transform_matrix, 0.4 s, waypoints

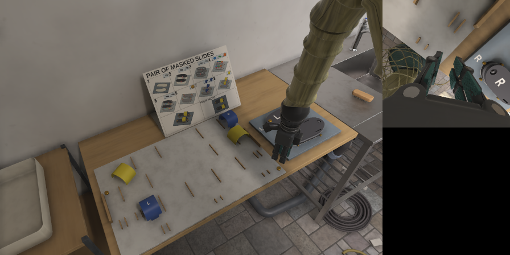R 376 -537 70, 0 1 -100, -20 -98 -1, 28. Base. Camera 392 133 853, 33 -62 -71, -91 -41 -7
matrix: 0.979 -0.204 0.002 0.376 -0.204 -0.979 0.008 -0.537 0.000 -0.008 -1.000 0.070; gripper: 0.028
base: 0.000 0.000 0.000

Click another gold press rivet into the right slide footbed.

matrix: 0.979 -0.204 0.002 0.385 -0.204 -0.979 0.007 -0.518 0.001 -0.007 -1.000 0.060
